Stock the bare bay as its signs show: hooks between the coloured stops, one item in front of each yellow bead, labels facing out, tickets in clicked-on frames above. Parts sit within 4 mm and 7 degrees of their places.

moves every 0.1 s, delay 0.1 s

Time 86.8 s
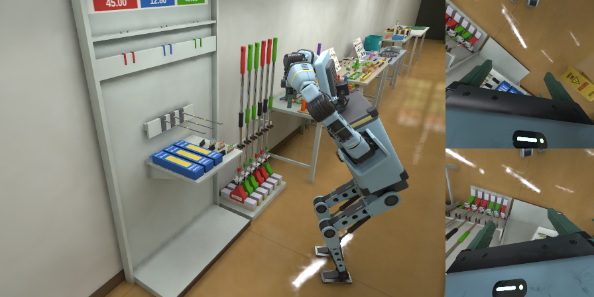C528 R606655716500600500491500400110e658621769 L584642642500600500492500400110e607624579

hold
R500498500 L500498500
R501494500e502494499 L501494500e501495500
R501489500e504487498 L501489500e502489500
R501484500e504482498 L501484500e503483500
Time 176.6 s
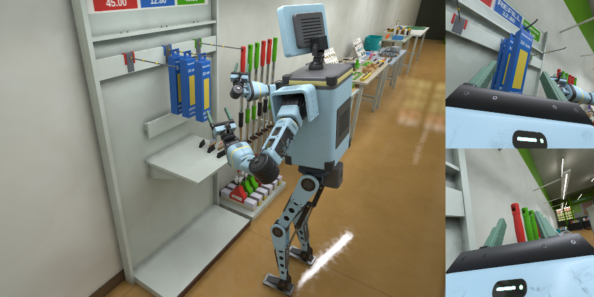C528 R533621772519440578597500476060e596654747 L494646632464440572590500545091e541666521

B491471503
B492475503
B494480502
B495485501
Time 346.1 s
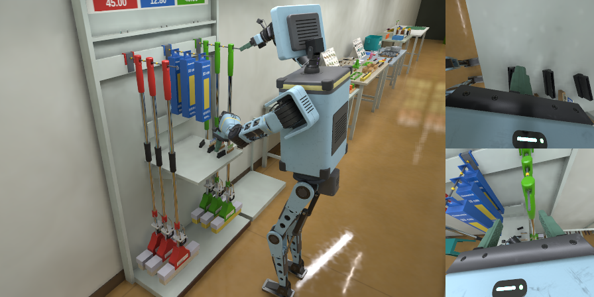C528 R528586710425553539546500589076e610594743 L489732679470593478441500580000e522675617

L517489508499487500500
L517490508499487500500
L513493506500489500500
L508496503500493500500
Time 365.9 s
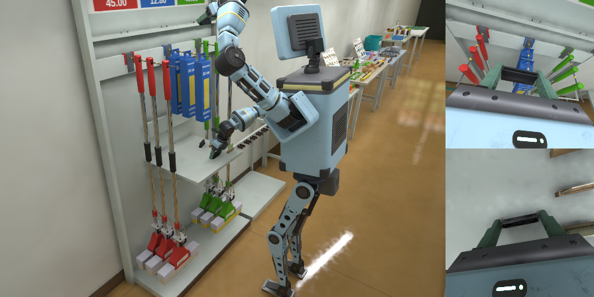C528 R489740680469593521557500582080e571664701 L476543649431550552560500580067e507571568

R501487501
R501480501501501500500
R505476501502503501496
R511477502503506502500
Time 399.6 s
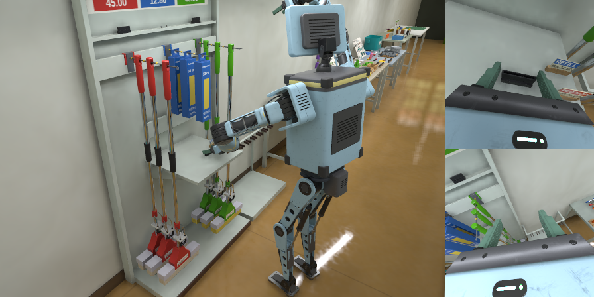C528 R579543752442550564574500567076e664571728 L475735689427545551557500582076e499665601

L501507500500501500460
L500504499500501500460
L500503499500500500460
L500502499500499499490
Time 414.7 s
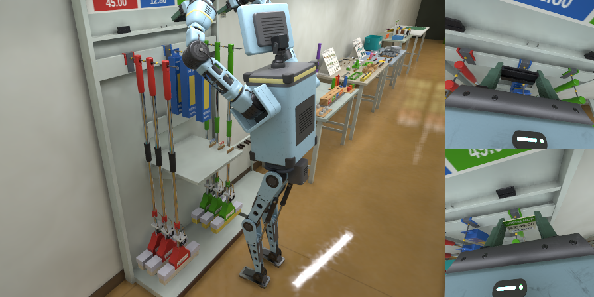C528 R497543755426550546553500585059e584571755 L443543677432550553561500579067e472571596

R491499502501500500500 L495502507
R482498504502501501500 L490503515501499501500
R469498508504502502500 L484505527
R458496510506502502500 L479507536501498501500
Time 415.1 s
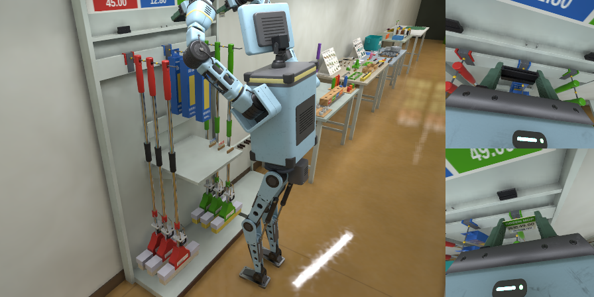C528 R495542755426549547553500585059e582571754 L442543679431550553561500579067e472571598

R451495512506502502500 L475509542502497502500
R450494512506502503500 L475508542
R454496512506502503500 L479507535501498502500
R460497512505501503500 L485504526501498502500
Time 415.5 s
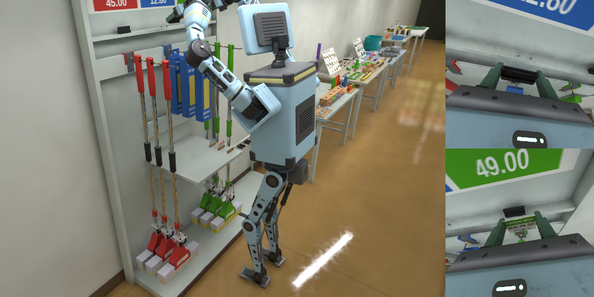C528 R473540760427542553556494583059e568570745 L431547697429547552558499581067e473573612

R469499512 L492502515
R476502512502500501500 L497500506501500501500
R484502510
R490501506
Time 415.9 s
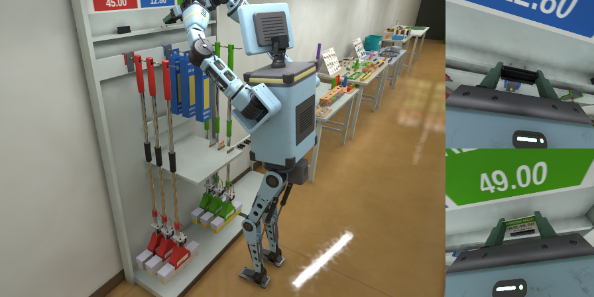C528 R459540765426538555557491582059e557571736 L427548705427545551557500582067e475574620

R496500503
hold
R500500501
hold
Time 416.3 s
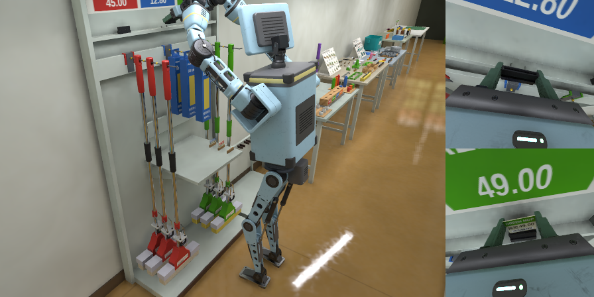C528 R456541767426538556557491582059e555572733 L427548705427545551557500582067e475574619

hold
hold
R500501500500501500500 L496501503
R500503501 L491502506
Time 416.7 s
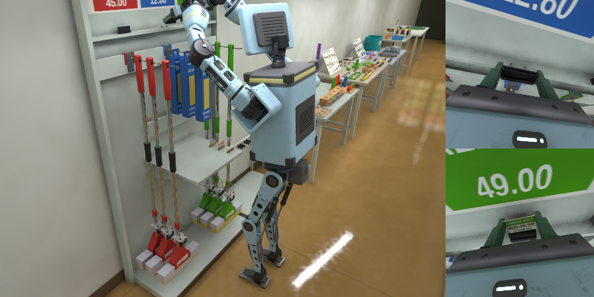C528 R456541767426538556557491582059e555572733 L427548705427545551557500582067e475574619

R498505501 L485503511
R498505502 L482503513
R499504501 L482503513
R500503500 L485503510
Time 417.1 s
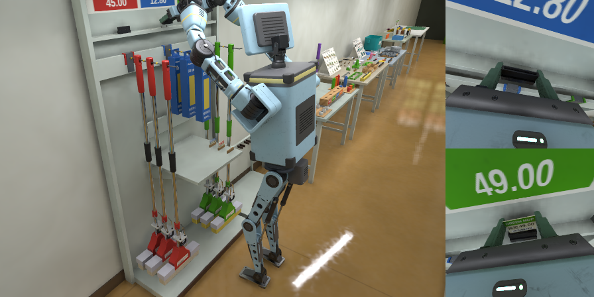C528 R456542767426538556558491581059e555572734 L421549708427546551557500582067e477574625

R499503498 L491504506500500500500
R498502497499500501500 L496505503
R499503498498500501500 L498505501
R500503500498500502500 L499505500
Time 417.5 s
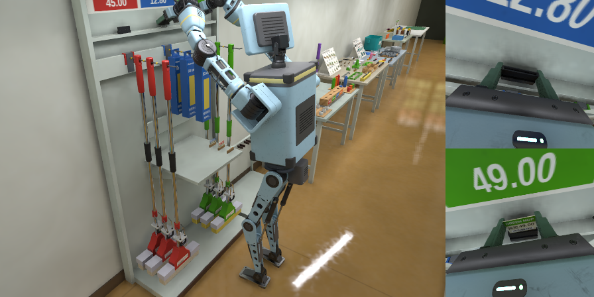C528 R455544767426538556558492581059e555573735 L416551712427546551557500582067e478575629

R500502500498500501500 L500505500
L500505500
R499500500 L499502500
R500500500500500501500
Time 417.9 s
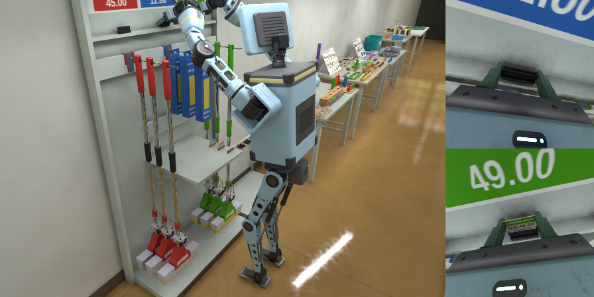C528 R456545767426538555558495581059e555574737 L416553712427546551557500582067e477577628

hold
hold
R499501500499500500500 L500502500
R500503501 L500504500
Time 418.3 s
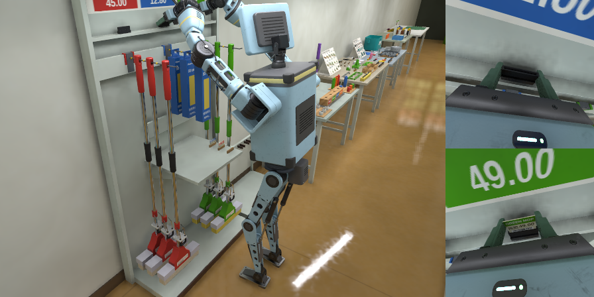C528 R456545767426537555558495581059e556574737 L416553712427546551557500582067e477577628

R500505501498500501500e506500506 L500507499500500499500
R501506501498500502500e506501509 L500508500499500498500
R501505501 L499511500
R500503501499500500500 L499514501497500497500
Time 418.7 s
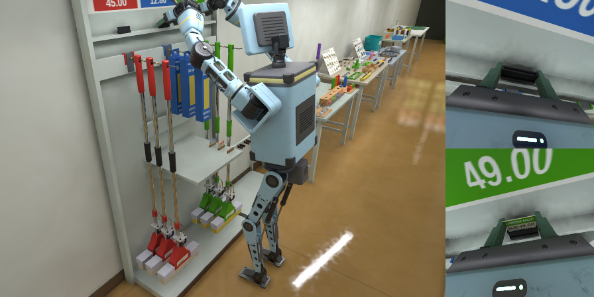C528 R456546767425538554558498581059e557574740 L416554711427545551557499582067e475577627

R499501500499500500500 L499515501
hold
hold
L500511500498500497500
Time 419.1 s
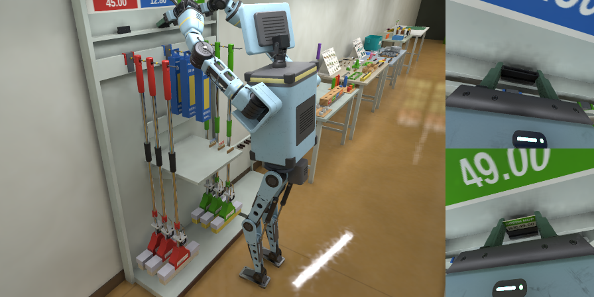C528 R456547768425537554558499582059e557575740 L416554711427545551557499582067e475577627

L500507500498500498500
L500503500499500498500
L500500500499500499500
hold
hold
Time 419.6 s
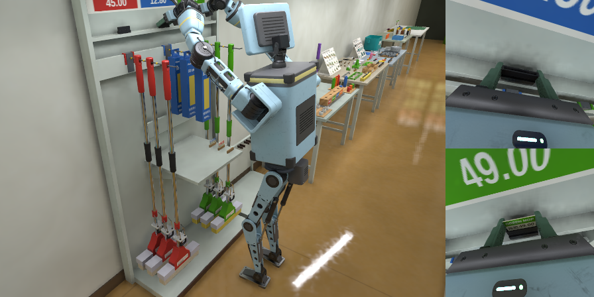C528 R456547768425537554558499581059e557575741 L416554711427545551557500582067e475577627

R500501500500500500517 L500499500500500500510
L500499500500500500509
R500500500
hold
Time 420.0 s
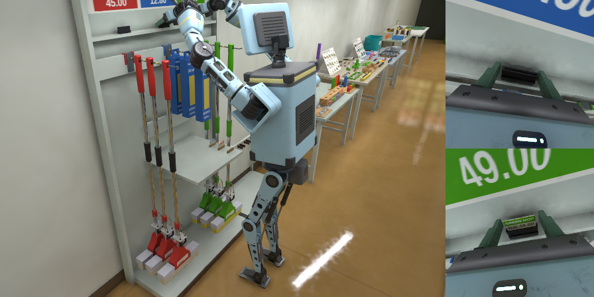C528 R456547768425537554558499581076e558575741 L416553711427545551557499582076e475577627

R500500499 L501501500
R503500497 L503501497
R508498494 L507499494e497496490
R517495490 L515495488
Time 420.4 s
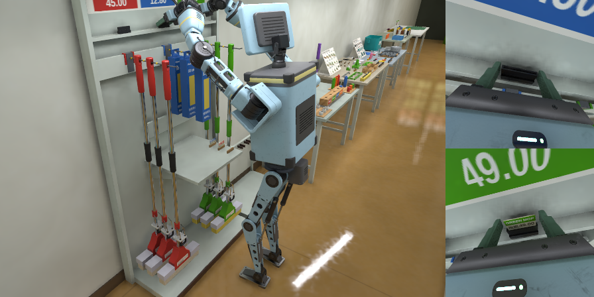C528 R457547767425537554558499581076e558575741 L417553711427545551557500582076e475577626

R525494487499500499500 L522493481499500499500
R534493485498499498500 L526490472499501499500
R540496486497498497500 L526490466499502499500
R544499488497497495500e530494516 L524490462498502498500
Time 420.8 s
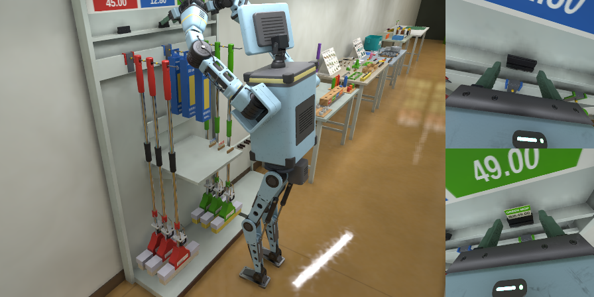C528 R467544762425539553558499582076e565573746 L426550703427546551557500582076e473574617

R546499488496497495500 L524489459498502498500
R546499489496497495500 L524489459498502498500e499494467
R541500490496497495500 L522490462498502498500e501494472
R530500493497498496500 L516493472499502498500e501496480
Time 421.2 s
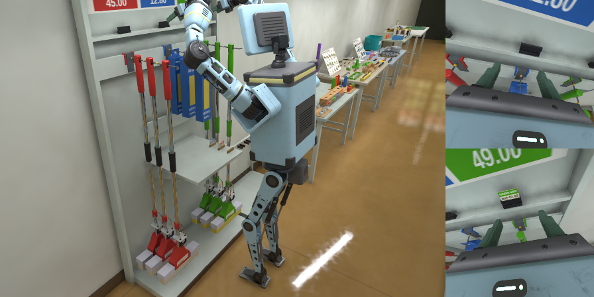C528 R487543756425546548554500584076e578571753 L437545686430548553560500580076e471572602

R518499496 L510495483
R505503500499500498500 L503501493
hold
R499500500
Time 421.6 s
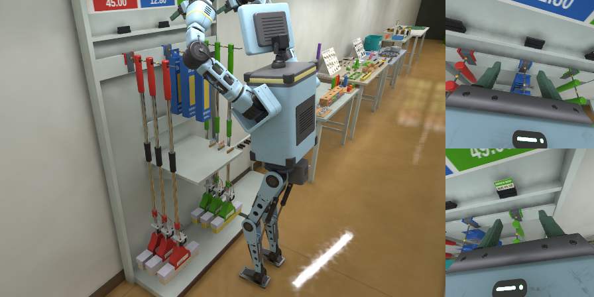C528 R496543754426550546553500585076e584571755 L442543677432550553561500579076e471571596

L500500500
hold
hold
B497500500
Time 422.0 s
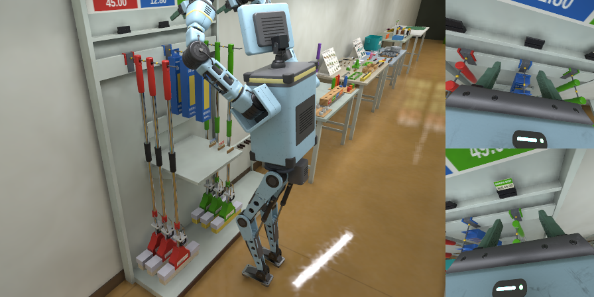C528 R496543754427550546553500585076e583571755 L442543677432550553561500579076e471571596

B487502500
B473504500
B460505500
B449506501
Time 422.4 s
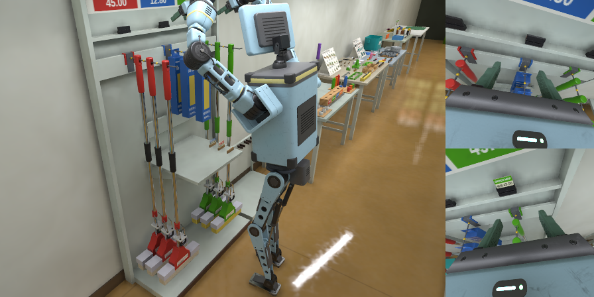C528 R498544752427551546553500585076e587571751 L444544675432551553561500579076e475571592

R506498496 B442507501
B440508501
B442508500
B447507500
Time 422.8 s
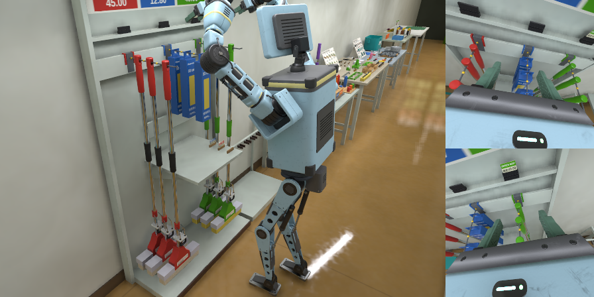C528 R518542734426550546553500585076e605571735 L465542656431550553561500579076e494571576

B455506500
B465504501
B478503501
hold
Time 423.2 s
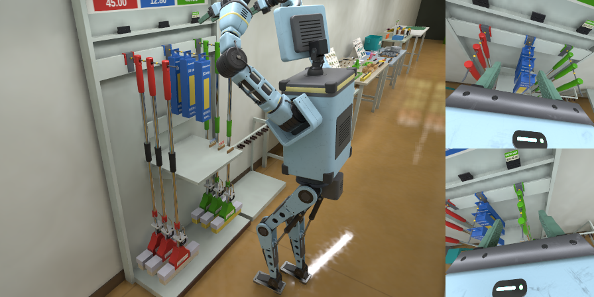C528 R533542720426550546553500585076e620571721 L479542643431550553561500579076e509571562

hold
hold
hold
hold
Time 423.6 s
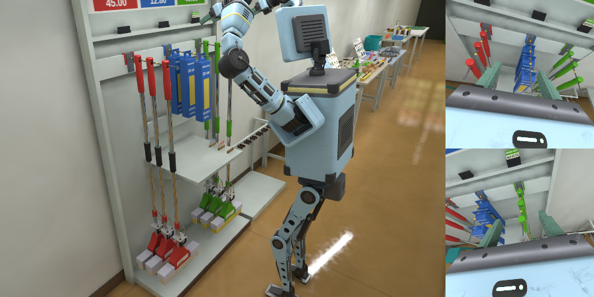C528 R534543719426550545553500585076e622571720 L480543641431550553561500579076e510571560

hold
hold
hold
hold
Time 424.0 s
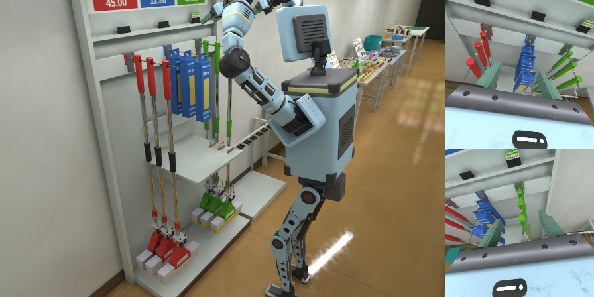C528 R535542718426550546552500585076e622571720 L481542641431550553561500579076e510571560

hold
R501499499 L504507500500500500494
L507518501
L509532503499501499500
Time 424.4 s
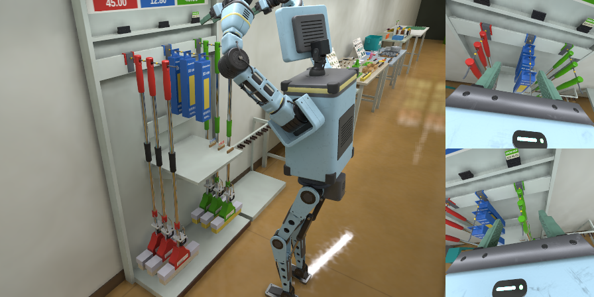C528 R534543719426550545553500585076e622571720 L481544641431550553561500579072e510572560

L513543505499502499500
L516548505499502499500
L517549505499502499500
L518551505499502499500e490516490
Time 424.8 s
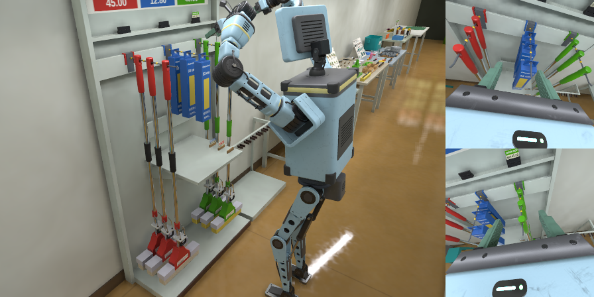C528 R534543719426550545552500585076e622571720 L487561643433551554563500578070e504579556

L517551505e491516493
L514551506499501499500e490518498
L510551508500501499500e490519500
L506553510501500499500e490520502
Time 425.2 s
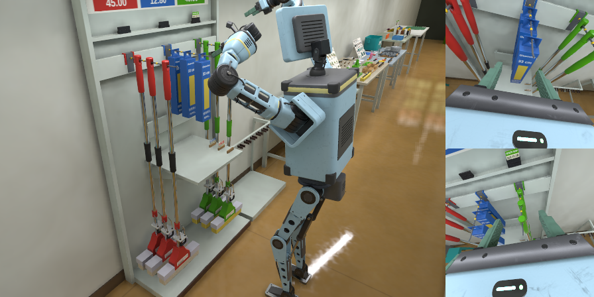C528 R534542719426550545552500585076e622571719 L494583645434551555564500577070e500587553

L503552510502499500500
L501551510502499501500
L501552510502499501500
L501552510502499501500
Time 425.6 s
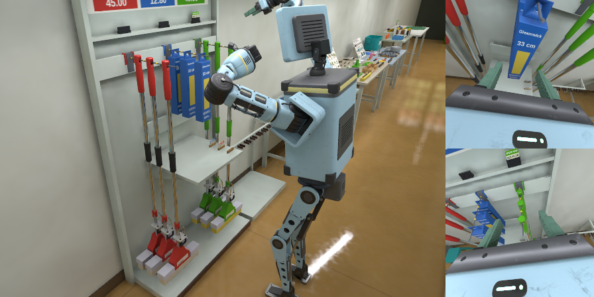C528 R534543719426550545552500585076e622571720 L496606650434550556564499577070e495596555

L501551510502499502500
L501552511503499502500
L502552511
L502552510502500501500
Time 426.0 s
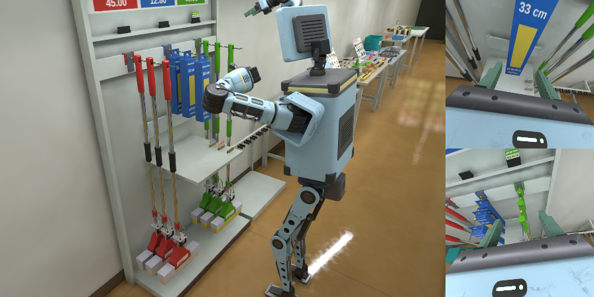C528 R534543719426550545553500585076e622571720 L496629654431546556562497578070e492608560

L501551510503499501500e496528514
L501552510503499501500e498529516
L501551510502499502500
L501551510502499502500
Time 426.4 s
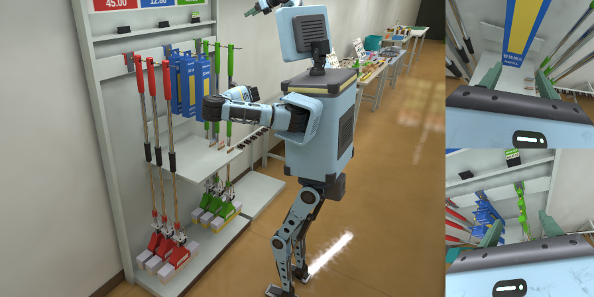C528 R534543719427550545553500585076e621571720 L497652659430543557562495579070e490621566

L501552510503499501500
R500501500 L501552511503499501500
L501551511502499501500
L502550515502498502500
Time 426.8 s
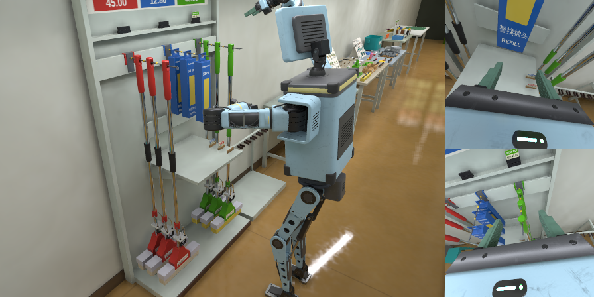C528 R534543719426550545553500585076e622571720 L497674664428539558561494579070e491636573

L502546519501497502500e512528526
L502543526500497502500e516525532
L501539532499496503500
L501538535498495503500
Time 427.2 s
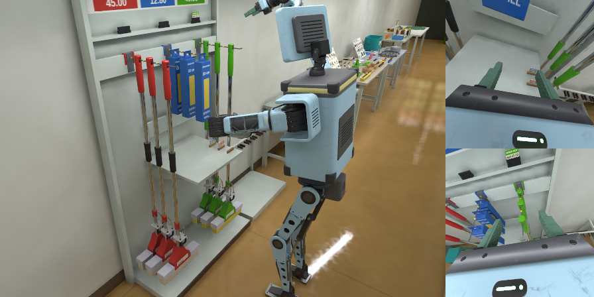C528 R534543719426550546553500585076e622571720 L498695672425536555558495582070e496649584

L502538536498495502500
L501534538499497502500
L501531540499500501500
L500527542498502500500
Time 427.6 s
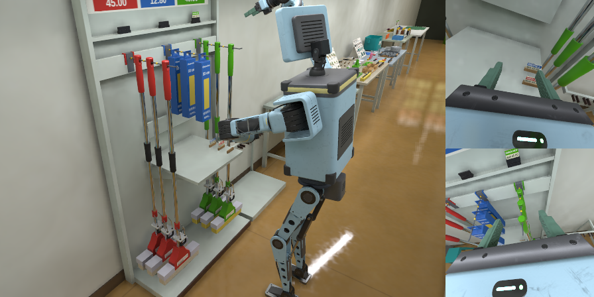C528 R534543719426550545553500585076e622571720 L498711688420533550552499585070e509660600

L500522541498504498500
L500514532499504498500
L500509520500503499500
L500504510500502499500
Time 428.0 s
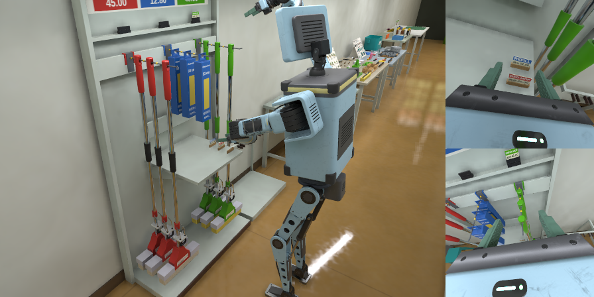C528 R534543719426550545553500585076e622571720 L498721704422535552556500583070e521665611

L499501503
L499500501
hold
hold
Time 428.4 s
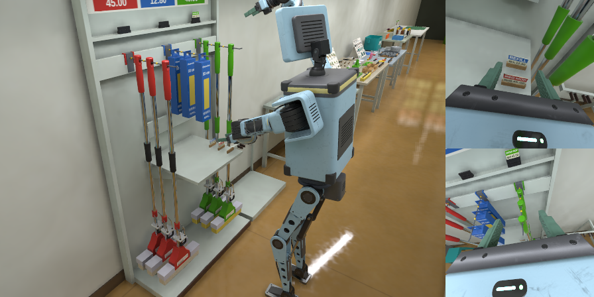C528 R534543719426550545553500585076e622571720 L498722707423536553557500582070e523666613

hold
L497503501
L493508502
L492513503500501500500
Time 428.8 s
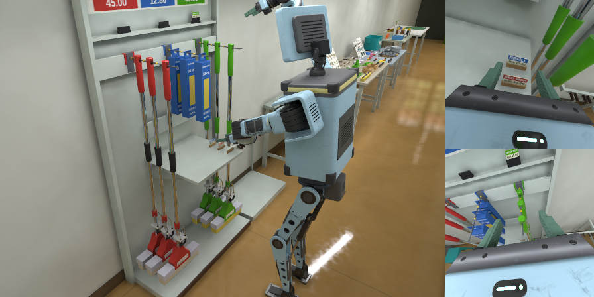C528 R534543719426550545553500585076e622571720 L497723707423536553557500582070e523666613

L493516504
L495516503
L499515501
L501512500
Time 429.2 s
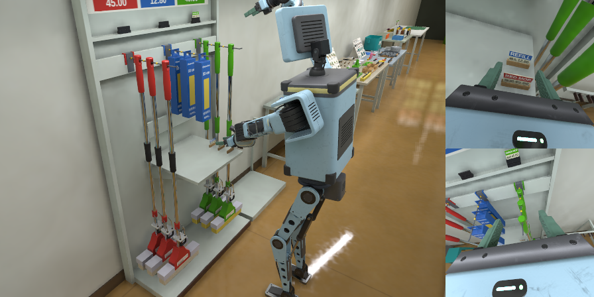C528 R534543719426550545553500585076e622571720 L494730709424536554558500582070e528669614

L500508499500500500497
L500504500
L500502500500500500497
hold
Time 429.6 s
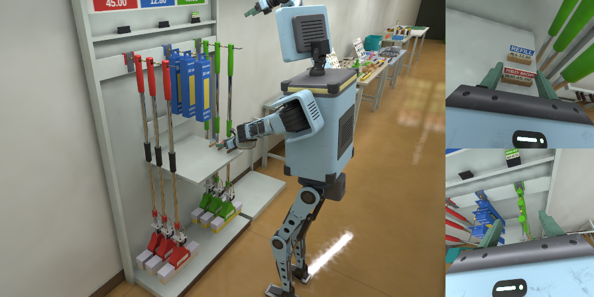C528 R534543719426550545553500585076e622571720 L495733709424536554558500581064e531671615

L499500500500500500497
L500500500
L500500500500500500497
R500500500500500500497
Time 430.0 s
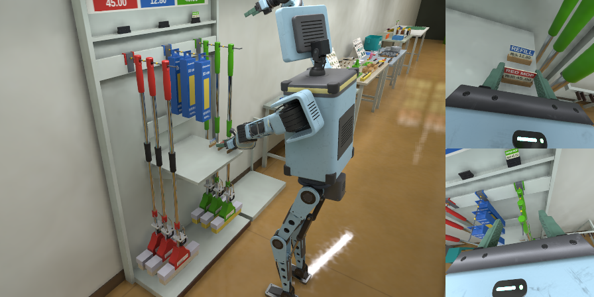C528 R534543719426550545553500585076e622571720 L494733709424535554558500581060e531671615

R500504498 L500497500500500500497
R500512495500499500497 L500493500
R499524489500499499497 L500486499e488489499
R499536484499499499500 L500479498
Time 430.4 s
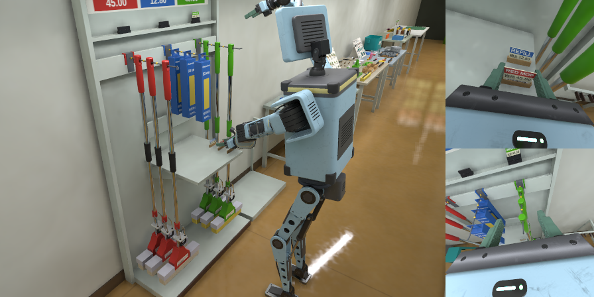C528 R534547717426550545552500586070e622572721 L494731708424536554558500582059e530670615

R499544480499498499500 L500476491
R499548479499498499500 L501476480499500499500
R498549478499498499500 L502475468499501499500
R498549478499498498500e501514510 L502475459
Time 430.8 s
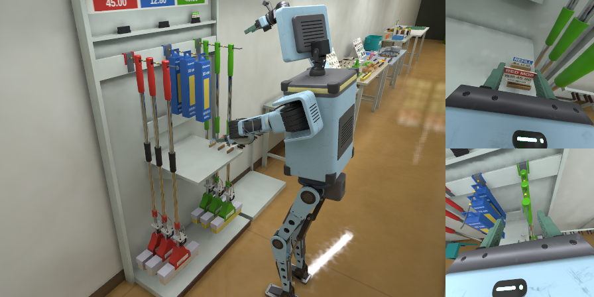C528 R534566708425551543550500587070e623579727 L495721703424537554558500581059e519664610

R497550481 L502474455500501500500
R496550485500499500500 L502471457
R494552490501500501500 L502467459
R493552494501501502500 L502466461e477477469
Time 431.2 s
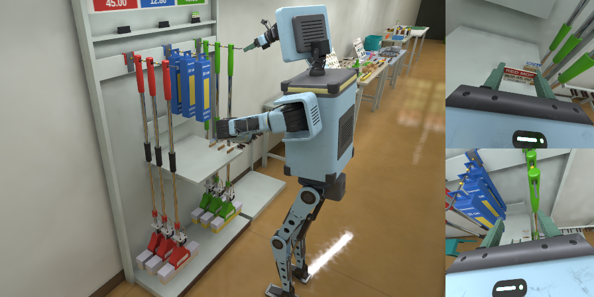C528 R533585701425552541548500588070e622586731 L496710686425537555559500580059e504657595

R492552495501501502500 L501465461500501500500e480475469
R492552495501501502500 L501464461
R492552495501501502500 L501462465
R492553495502500502500 L501459471499500500500
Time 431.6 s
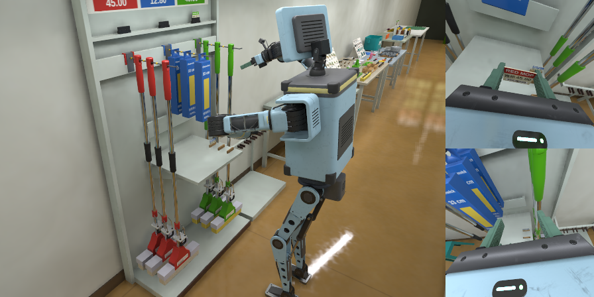C528 R529611698424548544550500587070e619595735 L498693667426537556560500580059e495647581

R492552495502500502500 L500455480498500499500
R492552495501501502500 L499450488
R492552495501502502500e483524499 L498448491499501498500e494465486
R492553495501501502500e482525497 L498448492498501498500
